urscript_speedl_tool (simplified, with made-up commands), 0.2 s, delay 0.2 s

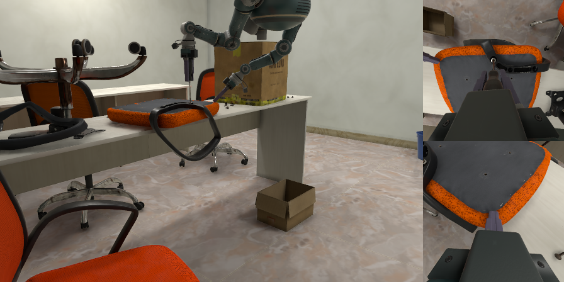R 17 243 1809, -71 71 -1, -2 0 100, 0. L -108 112 1616, -1 100 1, -47 0 -88, 30. Camera 1075, 0 25 97, 100 1 0

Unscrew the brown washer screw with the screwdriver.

right: speedl(in_tool([0.000, 0.000, 0.000, 0.00, 0.00, 0.00]), a=5)
right: rq_move(255)
left: speedl(in_tool([0.000, -0.009, -0.003, 0.00, -0.04, 2.19]), a=5)
left: rq_move(254)
